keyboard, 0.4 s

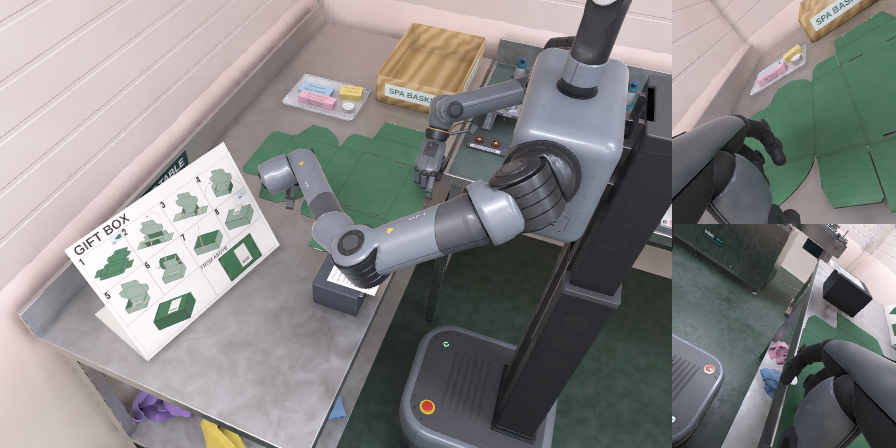R 265 1094 1139, 7 100 -2, -48 1 -87, 43, tips 21 7 118, 28 88 118, 6 44 75, -13 40 67. L -116 1028 1045, 0 99 10, 0 10 -99, 28, tips 17 -16 108, 27 -76 109, 6 -44 75, -13 -40 67. Base. Camera 1099, 0 74 67, 100 0 0

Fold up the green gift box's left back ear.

R> d14 r5 w2 i1 e2 j2 x8 thumb -2 1 -1 index 0 -1 0 L> s1
